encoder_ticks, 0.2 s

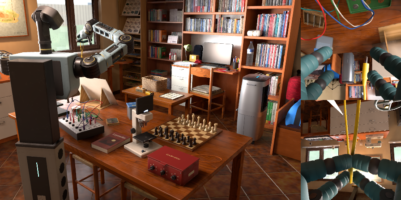R joints 116 38 -84 99 91 -53 -63, 560 -2 1361, 62 59 -51, -69 72 0, 0, tips 19 -4 109, 19 7 109, -19 7 129, -19 -7 129. L joints 91 52 -96 122 -113 50 124, 496 62 1066, 45 -45 -77, 70 71 0, 48, tips 19 32 131, 19 -32 131, -19 -32 131, -19 32 131. Torso joints 777. Base. Camera -1318 -753 1538, 94 13 -30, 14 -99 0
3367,2484,1095,3174,3079,1446,1329,0,19,-4,109,19,7,109,-19,7,129,-19,-7,129,3081,2639,955,3432,758,2620,3453,48,19,32,131,19,-32,131,-19,-32,131,-19,32,131,777,0,0,2048

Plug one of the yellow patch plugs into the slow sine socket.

3363,2470,1099,3172,3076,1458,1327,1,19,10,97,19,-14,88,-19,3,128,-19,-3,128,3079,2639,954,3433,752,2617,3457,48,19,32,131,19,-32,131,-19,-32,131,-19,32,131,777,0,0,2048
